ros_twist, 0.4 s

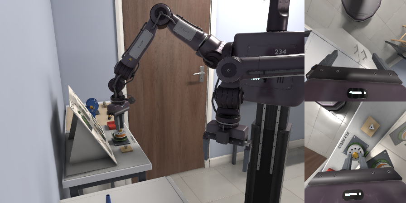R 342 -592 77, 0 0 -100, 100 10 0, 21. L 442 -45 115, 0 0 -100, 0 100 0, 110. Base. Camera 1081 155 486, -77 -57 -27, -59 81 -2

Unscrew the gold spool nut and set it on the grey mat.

right_twist: {linear: {x: 0.000, y: -0.001, z: 0.000}, angular: {x: -0.01, y: 0.02, z: -1.94}}
right_gripper: {position: 0.021}
left_twist: {linear: {x: 0.000, y: 0.000, z: 0.000}, angular: {x: 0.00, y: 0.00, z: 0.00}}
left_gripper: {position: 0.110}
cmd_vel: {linear: {x: 0.000, y: 0.000}, angular: {z: 0.000}}
